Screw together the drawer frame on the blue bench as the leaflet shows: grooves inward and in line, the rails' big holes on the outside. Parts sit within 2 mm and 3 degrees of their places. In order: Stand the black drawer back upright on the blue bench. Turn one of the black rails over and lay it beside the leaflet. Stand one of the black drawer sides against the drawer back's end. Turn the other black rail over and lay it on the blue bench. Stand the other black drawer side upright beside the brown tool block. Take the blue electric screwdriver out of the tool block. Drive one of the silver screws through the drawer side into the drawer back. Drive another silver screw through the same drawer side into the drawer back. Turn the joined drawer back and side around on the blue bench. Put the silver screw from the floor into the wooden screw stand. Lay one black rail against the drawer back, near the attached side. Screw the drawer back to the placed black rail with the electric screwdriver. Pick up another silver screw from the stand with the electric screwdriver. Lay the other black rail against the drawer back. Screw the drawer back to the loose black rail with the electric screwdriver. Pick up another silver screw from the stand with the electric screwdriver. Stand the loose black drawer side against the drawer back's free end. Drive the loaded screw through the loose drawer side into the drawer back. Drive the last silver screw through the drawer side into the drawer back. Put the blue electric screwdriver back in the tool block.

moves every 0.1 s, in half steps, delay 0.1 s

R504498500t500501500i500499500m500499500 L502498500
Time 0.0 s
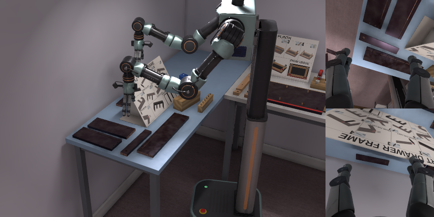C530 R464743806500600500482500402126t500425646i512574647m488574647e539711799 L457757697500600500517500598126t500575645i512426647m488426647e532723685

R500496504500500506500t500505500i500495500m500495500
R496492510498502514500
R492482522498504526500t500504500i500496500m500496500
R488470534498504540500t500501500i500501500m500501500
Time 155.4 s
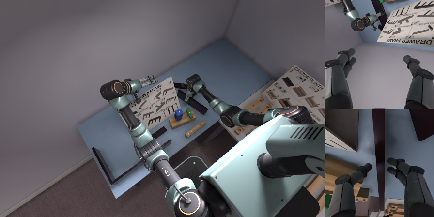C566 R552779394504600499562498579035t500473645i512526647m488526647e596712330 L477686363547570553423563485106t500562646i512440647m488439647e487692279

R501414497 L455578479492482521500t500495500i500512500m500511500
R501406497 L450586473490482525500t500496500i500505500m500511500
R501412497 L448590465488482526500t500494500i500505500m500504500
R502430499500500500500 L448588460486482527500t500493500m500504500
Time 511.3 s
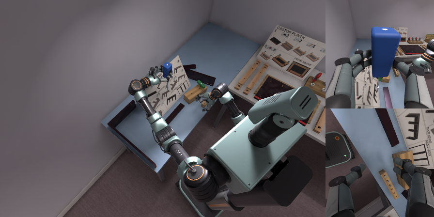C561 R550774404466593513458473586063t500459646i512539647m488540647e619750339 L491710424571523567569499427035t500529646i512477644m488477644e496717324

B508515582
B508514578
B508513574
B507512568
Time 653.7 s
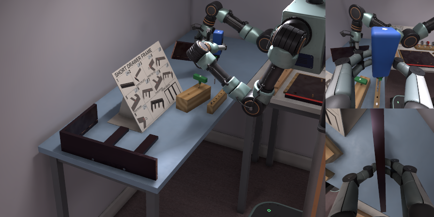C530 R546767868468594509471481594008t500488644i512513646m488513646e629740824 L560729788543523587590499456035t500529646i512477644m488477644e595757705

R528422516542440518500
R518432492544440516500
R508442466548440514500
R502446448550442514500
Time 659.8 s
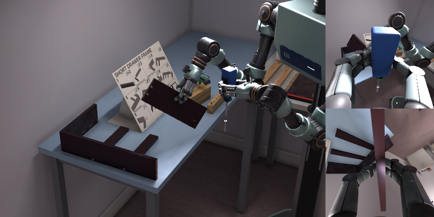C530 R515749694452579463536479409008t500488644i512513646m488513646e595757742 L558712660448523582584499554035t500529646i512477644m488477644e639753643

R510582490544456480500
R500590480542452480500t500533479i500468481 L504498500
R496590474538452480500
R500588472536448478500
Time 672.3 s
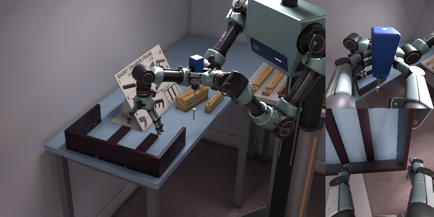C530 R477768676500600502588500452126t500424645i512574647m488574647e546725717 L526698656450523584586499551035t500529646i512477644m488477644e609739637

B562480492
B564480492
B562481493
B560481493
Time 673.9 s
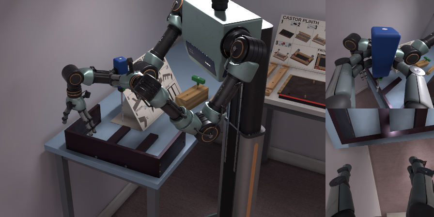C530 R412767674501600501585500447126t500425645i512574647m488573647e480725711 L460697652455523586588500547035t500529646i512477644m488477644e538739628

R494516518500542500500t500512500 L498532486490498508500
R496522524500558500500t500509499i500491499m500490499 L502544484486498512500
R500520530500568502500t500507499i500490499m500490499 L516554482480500516500
R502518534498574502500t500506500i500490500m500489500 L524564478474500520500
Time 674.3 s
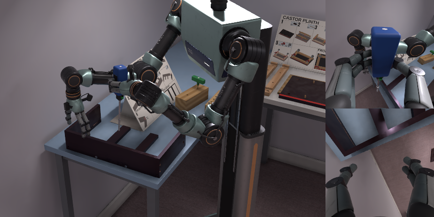C530 R410771677501600501563500422103t500439646i512560647m488559647e479727713 L459706648452527584588509547035t500529646i512477644m488477644e542741626

R504520534498576502500t500506500i500489500m500488500 L526574474472502520500
R502520532500576502500t500507500i500488498m500487497 L526578472470502520500
R500522532500576500500t500508500i500489495m500488493 L528580472468504520500
R498520532500576500500t500508500i500488489m500487487 L530578474468506520500
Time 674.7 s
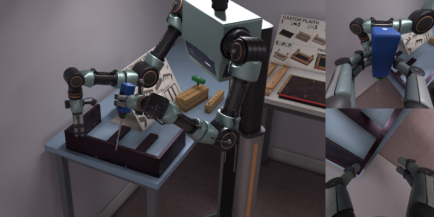C530 R410776684500600500513500401081t500447645i512546646m488544645e481730718 L465722643449536578585531542035t500529646i512477644m488477644e554744623

R500520532500572502500t500508499i500487486m500488487 L536578476468510520500
R502516530500564502500t500508495i500490489m500496493 L540574476466512518500
R502510524500550500500t500509492i500497494m500497496 L546574476464512518500
R502506516498536500500t500510488i500498498 L548572478464514518500
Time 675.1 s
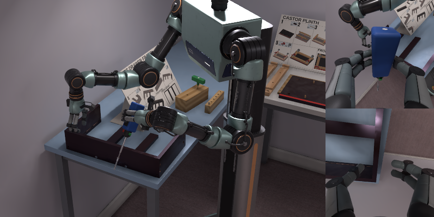C530 R410780690500600500465500406057t500457643i512531632m488532632e482732723 L472739637448547571582551526035t500530646i512477644m488477644e568746620

Rt500513491i500499499m500498498 L550570480466518516500
R502500504500506500500t500515497i500491497m500492497 L554570478464520516500
Rt500499500i500499500m500499500 L556566478464522514500
Rt500497496i500501500m500501500 L558562482466524514500
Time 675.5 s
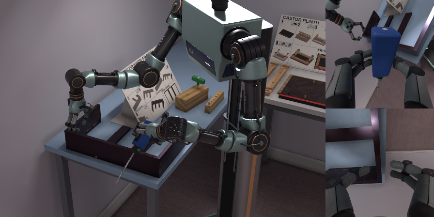C530 R410781691500600500454500411038t500472634i512527630m488527630e482733725 L482754632450558564577564501035t500530646i512477644m488478644e582745618

Rt500497496i500504501 L564562482466528514500
Rt500504498i500496499m500496499 L564558484466530514500
Rt500499500i500501500m500501500 L568558484464532514500
Rt500504498i500498499m500497499 L570554484466534514500
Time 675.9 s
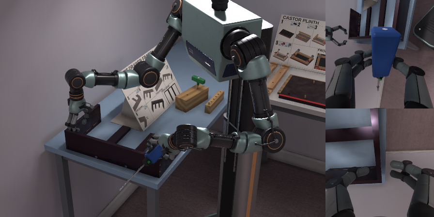C530 R410781691500600500454500411040t500470630i512527630m488528630e481733725 L495768628457569558567568470035t500530646i512477644m488478644e595742615

Rt500499499i500503501m500503501 L574552484466538512500
L574548486468540512500
Rt500498500 L576546488468542512500
Rm500501500 L576542490470544510500
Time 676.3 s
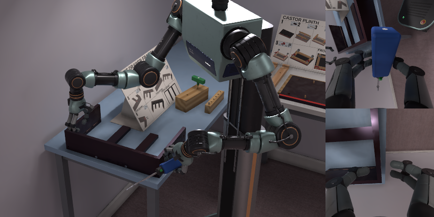C530 R410781691500600500454500411042t500470630i512529631m488529631e481733725 L510780625465578551548562438035t500530646i512477644m488478644e607736612

L578538490472546510500
L582536490474550510500
L580532490476552510500
L578528492476552508500
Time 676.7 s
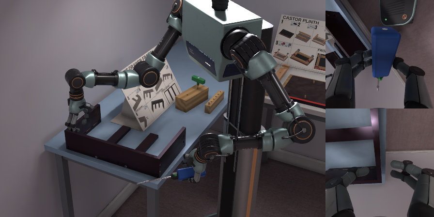C530 R410781691500600500454500411043t500469629i512530631m488530631e481733725 L526788622475586546519550416035t500530646i512477644m488478644e618728608

L578524494478554508500
L574520496482554508500
L564518498484550508500
L550514502486544506500
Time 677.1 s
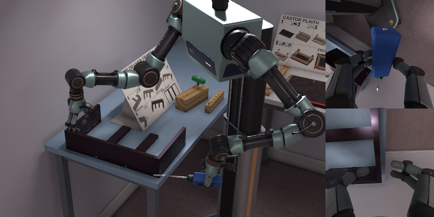C530 R410781691500600500454500411043t500469629i512530631m488530631e481733725 L542794621487591540482537409035t500530646i512477644m488478644e625719604

L530508508490534504500
L510504512494526502500
L496502514496516502500
L486500514498508502500
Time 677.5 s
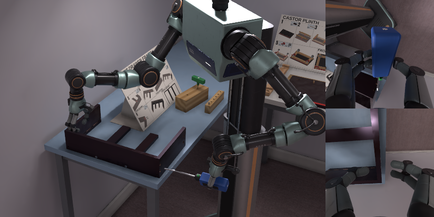C530 R410781691500600500454500411043t500469629i512530631m488530631e481733725 L547796622493593537460531414035t500530646i512477644m488478644e628719608

L484496512
L488496508
L494496506
hold
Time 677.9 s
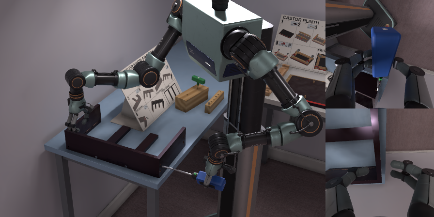C530 R410781691500600500454500411043t500469629i512530631m488530631e481733725 L544797624493593536458530414035t500530646i512477644m488478644e625724614

hold
hold
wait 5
R502500504 L500498504
hold
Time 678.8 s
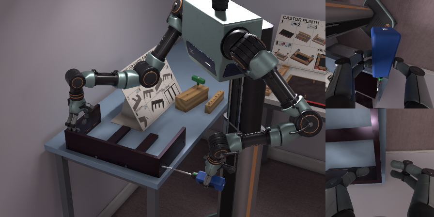C530 R410781691500600500454500411043t500469629i512530631m488530631e481733725 L544797624493593536459530414035t500530646i512477644m488478644e625725615

R502498504
hold
hold
R502508502t500504500i500496500m500496500
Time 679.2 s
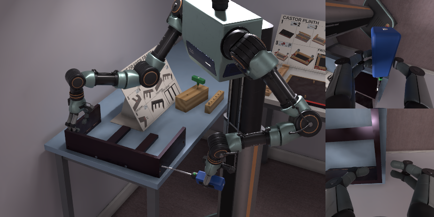C530 R410781692500600500454500411043t500469629i512530631m488530631e481733725 L544797624493593536459530414035t500530646i512477644m488478644e625725615

R504522504t500506499i500496499m500496499
R506540504t500503500i500497500m500497500
R506554504500498500500t500505498i500495498m500496498
R506566504t500511496i500491497m500491497
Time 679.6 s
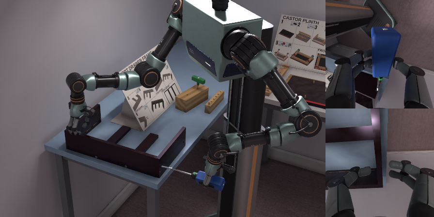C530 R411787692500600500454500411036t500473629i512526630m488527630e482734725 L544797624493593536459530414035t500530646i512477644m488478644e625725615

R508570504t500501500i500498500m500498500
R506566502t500496502i500503502m500502502
R504562502i500505502
R502554502m500503501
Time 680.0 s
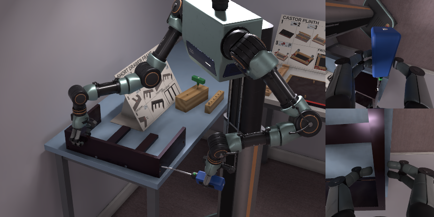C530 R411801692500600500455500411031t500475629i512524630m488524630e483734726 L544797624493593536459530414035t500530646i512477644m488478644e625725615

R502546502
R500534502
R500524502
R500514502
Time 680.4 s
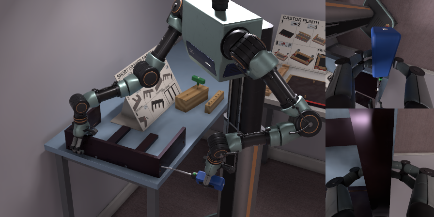C530 R411811692500600500455500411035t500473629i512526631m488526631e481733725 L544797624493593536459530414035t500530646i512477644m488478644e625725615

R502510502
R504510504
R508514504
R510520506502500498500
